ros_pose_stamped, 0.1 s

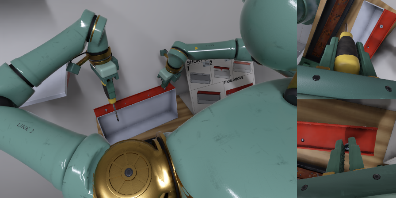R 564 16 1063, 35 17 -92, 48 -88 1, 9. L 396 265 1213, 0 0 -100, 95 32 0, 29. Base. Camera -80 229 1568, 74 -15 -66, -25 -97 -7
right_pose: {position: {x: 0.5637, y: 0.0158, z: 1.0626}, orientation: {x: -0.950, y: -0.242, z: -0.193, w: 0.043}}
right_gripper: {position: 0.0093}
left_pose: {position: {x: 0.3957, y: 0.2649, z: 1.2125}, orientation: {x: 0.581, y: 0.814, z: 0.000, w: 0.000}}
left_gripper: {position: 0.0289}
base: {forward: 0.0000, left: 0.0000, turn_left: 0.000}

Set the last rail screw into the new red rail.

right_pose: {position: {x: 0.5639, y: 0.0155, z: 1.0575}, orientation: {x: -0.950, y: -0.241, z: -0.194, w: 0.043}}
right_gripper: {position: 0.0068}
left_pose: {position: {x: 0.3958, y: 0.2650, z: 1.2126}, orientation: {x: 0.581, y: 0.814, z: 0.000, w: 0.000}}
left_gripper: {position: 0.0001}
base: {forward: 0.0000, left: 0.0000, turn_left: -0.001}
